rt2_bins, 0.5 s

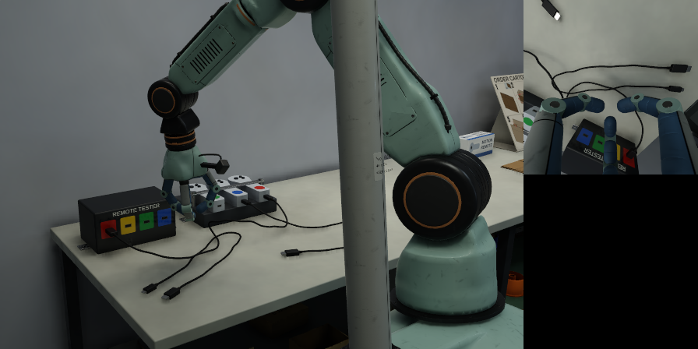R 448 158 108, 1 -14 -99, 6 99 -14, 21, tips 0 -18 133, 16 9 133, -16 9 132. Base. Camera -528 681 525, 78 -56 -29, -58 -82 1

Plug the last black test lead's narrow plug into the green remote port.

0 102 196 82 127 132 204 217 128 128 128 128 128 128 128 128 128 128 128 128
